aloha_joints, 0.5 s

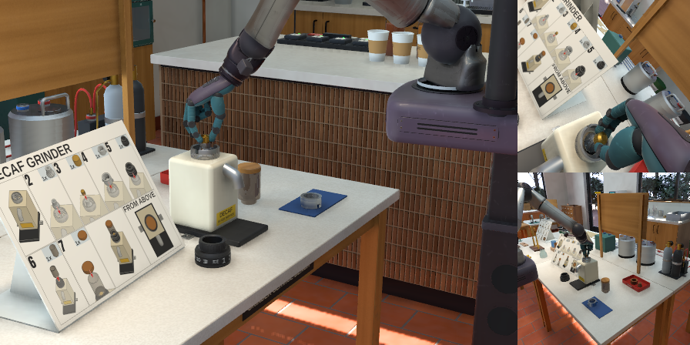R joints -43 58 -54 108 -67 -49 76, 568 74 216, 0 -1 -100, 90 43 0, 11, tips 13 33 124, 24 58 125, 6 59 125, -10 43 56, -22 42 51. Torso joints 846. Base. Camera -216 1616 675, 37 -88 -30, -92 -39 1
[-0.749, 1.017, -0.951, 1.886, -1.173, -0.847, 1.328, 0.11, 0.013, 0.033, 0.124, 0.024, 0.058, 0.125, 0.006, 0.059, 0.125, -0.010, 0.043, 0.056, -0.022, 0.042, 0.051, 0.846, 0.000, 0.000, 0.000]

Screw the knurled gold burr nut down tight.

[-0.758, 1.022, -0.961, 1.886, -1.180, -0.843, 1.353, 0.24, 0.014, 0.025, 0.124, 0.024, 0.066, 0.125, 0.006, 0.067, 0.126, -0.011, 0.042, 0.056, -0.021, 0.041, 0.051, 0.847, 0.000, 0.000, 0.000]
